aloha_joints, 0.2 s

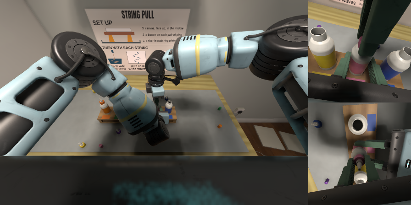R joints 119 9 -113 88 108 -70 152, 467 -8 1008, -1 1 -100, -98 -18 1, 23. L joints 117 -10 -137 112 -147 87 -35, 464 -10 953, 89 1 -45, 0 -100 -1, 38. Torso joints 491. Base. Head 0 50. Camera 125 0 1409, 64 0 -77, 0 -100 0
[2.040, -0.175, -2.387, 1.952, -2.571, 1.512, -0.609, 0.34, 2.085, 0.164, -1.981, 1.528, 1.879, -1.227, 2.647, 0.21, 0.491, 0.000, 0.000, 0.000, 0.001, 0.879]

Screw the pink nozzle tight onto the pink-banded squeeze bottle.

[2.042, -0.171, -2.383, 1.953, -2.566, 1.504, -0.614, 0.46, 2.085, 0.163, -1.981, 1.528, 1.878, -1.227, 2.648, 0.32, 0.491, 0.000, 0.000, 0.000, 0.000, 0.879]
